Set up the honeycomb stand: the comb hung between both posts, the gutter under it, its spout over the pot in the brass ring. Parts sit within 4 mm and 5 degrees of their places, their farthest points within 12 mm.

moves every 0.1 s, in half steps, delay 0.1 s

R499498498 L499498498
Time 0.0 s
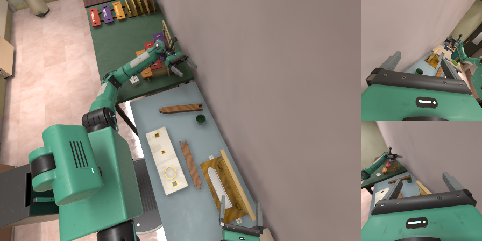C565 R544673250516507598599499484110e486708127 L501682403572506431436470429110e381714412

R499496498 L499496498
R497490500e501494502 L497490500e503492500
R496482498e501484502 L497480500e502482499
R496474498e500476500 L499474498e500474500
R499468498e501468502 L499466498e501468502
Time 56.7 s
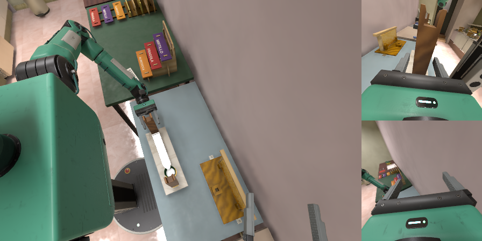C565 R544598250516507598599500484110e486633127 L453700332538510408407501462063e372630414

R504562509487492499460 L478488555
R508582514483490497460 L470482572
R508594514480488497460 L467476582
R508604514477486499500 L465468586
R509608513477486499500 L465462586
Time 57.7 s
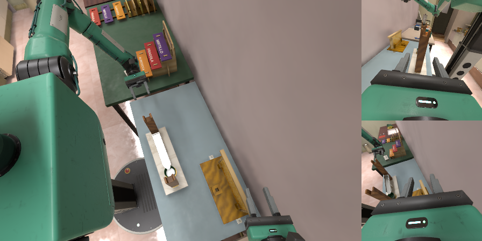C565 R549648257495541591600495508044e492645137 L440685368538510408407501462063e371601420

R511606512477486499500 L496494505
R508604511478486496500 L499498498
R508606511478486496500
R506604513476488497500
R505602514477488499500
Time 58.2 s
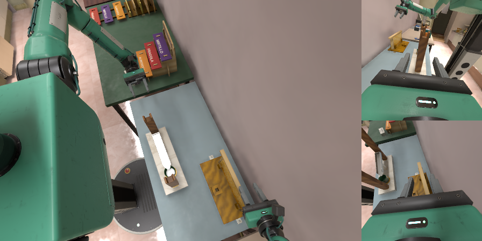C565 R552678261484559579597497523044e497651148 L440683370538510408407501462063e371598421

R504594512480488497500
R501582512483488497500
R497568510484490499500
R497552507487494499500
R497528502
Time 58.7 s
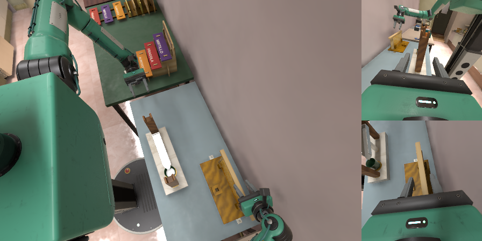C565 R553701265477572566594500533044e502656159 L440683370538510408407501462063e371598421

R497508500499500498500
hold
hold
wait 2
R499496496
L499500496
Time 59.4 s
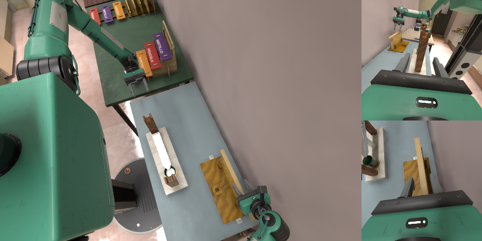C565 R552704265477573564594500534044e503657161 L440683370538510408407501462063e371598421

hold
hold
hold
R496514505500498500500
R495528511
R494532512
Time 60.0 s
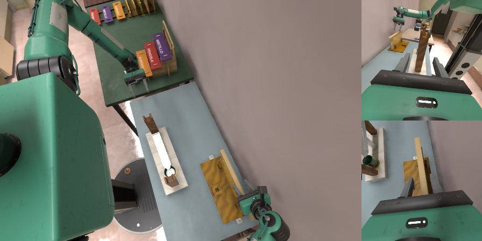C565 R552705265476573564594500534044e503657161 L440684370538510408407501462063e371598421

R494528509
R496522508
R496516505
hold
hold
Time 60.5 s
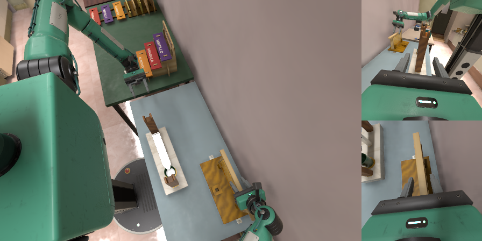C565 R551712269476573564594500535044e502660165 L440684370538510408407501462063e371598421

hold
R499498498498500501460
R499500498498500501460
R499500498500500500460
hold
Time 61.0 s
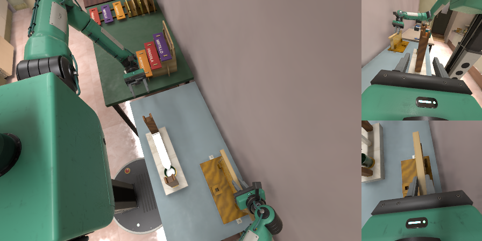C565 R551712269476573564594501535020e503660165 L440684370538510408407501462063e371598421

hold
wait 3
R498474497
R498448497
R500418500
R494400502
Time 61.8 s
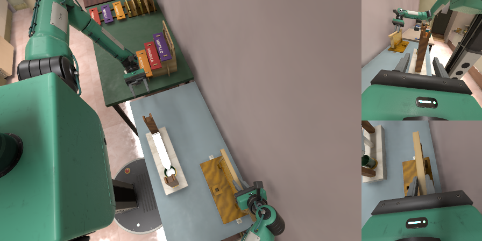C565 R551707268476574563594501535020e503659164 L440684370538510408407501462063e371598421

R475402513e510484493
R452414529e504494499
R430436542504498499500
R421450548 L497498500
R417458549503498500500
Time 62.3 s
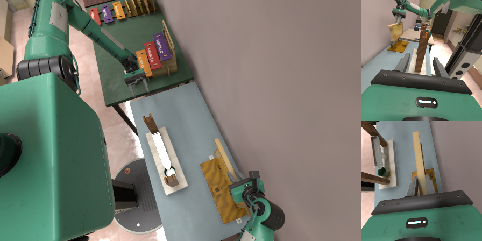C565 R540686276476574563594500535020e505655161 L440684370538510408407501462063e371598421

R415460550
R415460550503496500500
R416460547
R417460546
R414462548
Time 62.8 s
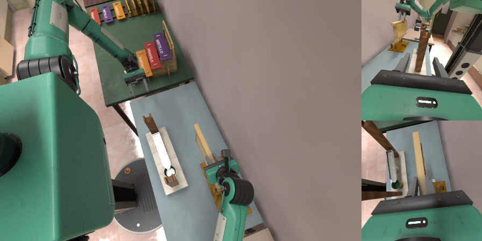C565 R517677291476574563593500536020e506659168 L440684370538510408407501462063e371598421

R413462547503498500500
R411462544
R412464538503496500500
R410466532
R414472524
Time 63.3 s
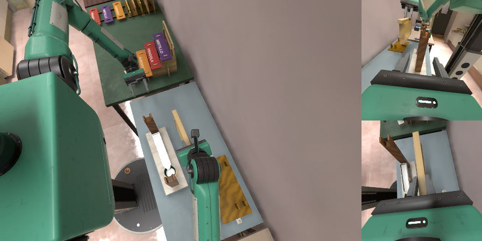C565 R493669304475574562593500537020e507664182 L440684370538510408407501462063e371598421

R420478512502498503500
R434484500e481522525
R450490491503498500500e480518514
R469492490e489510505
Re498500501
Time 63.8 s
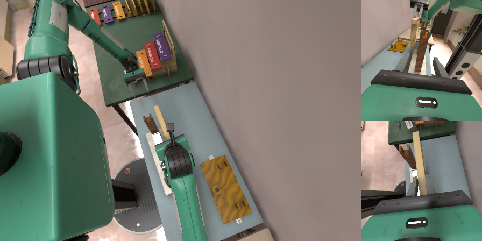C565 R476666307474573563592500538020e504670191 L440684370538510408407501462063e371598421

hold
hold
R490494490
R478494483501500502500
R466494480
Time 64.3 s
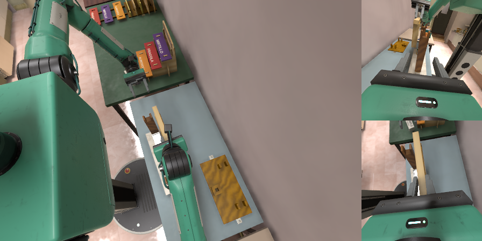C565 R474667306474573563592500538020e503670191 L440684370538510408407501462063e371598421

R463496479
R466498483
R470502485
R479506488
R489512491
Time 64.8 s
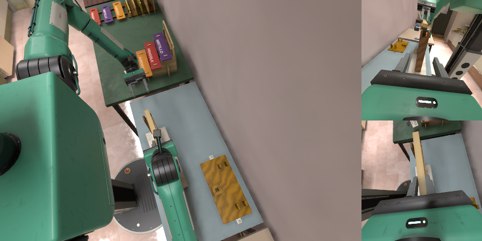C565 R465668302473573563592501538020e499673189 L440684370538510408407501462063e371598421

R495518493
R499522496500500500500
R499522496
R498520494
R498514494
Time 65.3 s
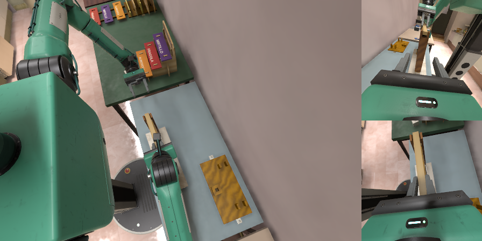C565 R465675302473573563592501539020e495675185 L440684370538510408407501462063e371598421

R499508496
R499500496
hold
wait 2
R499504498500500500519
hold
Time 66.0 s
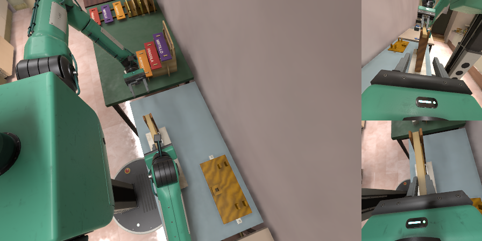C565 R465678302473573562592501539020e494675184 L440684370538510408407501462063e371598421

hold
hold
hold
hold
hold
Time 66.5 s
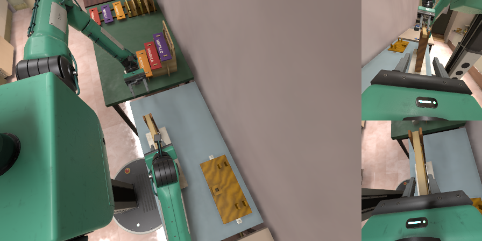C565 R465678302473573562592501539039e494675184 L440684370538510408407501462063e371598421

hold
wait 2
R503476490500500500540
R510452483500500500540
R518438480500500500540
R527432479500500500534
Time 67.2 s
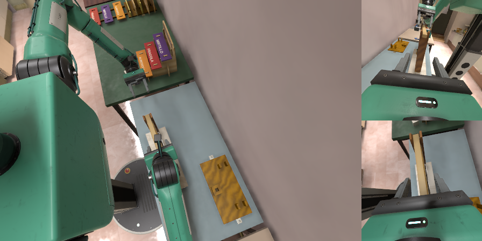C565 R466673300473573562592501539076e496673184 L440684370538510408407501462063e371598421

R539432479
R547438484
R551448489
R551460493
R545470495
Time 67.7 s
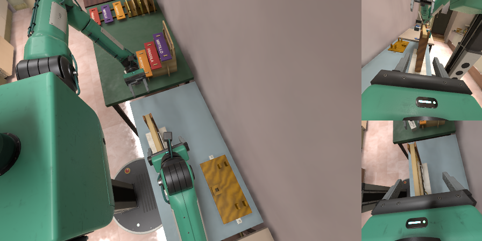C565 R477656296473574562592501538110e508665184 L440684370538510408407501462063e371598421

R537480496
R519488496
R505496497
hold
hold
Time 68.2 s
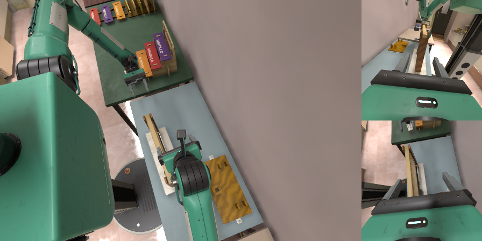C565 R485652296473574562592501539110e512661183 L440684370538510408407501462063e371598421

hold
hold
hold
hold
hold
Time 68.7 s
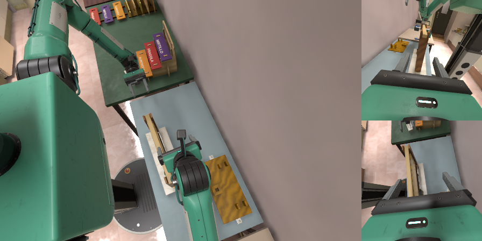C565 R485652296473574562592501539110e511661183 L440684370538510408407501462063e371598421

hold
hold
hold
hold
hold
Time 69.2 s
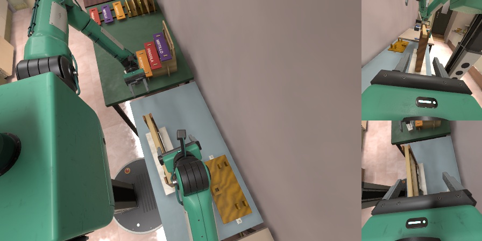C565 R485652296473574562592501539110e511661183 L440684370538510408407501462063e371598421

done
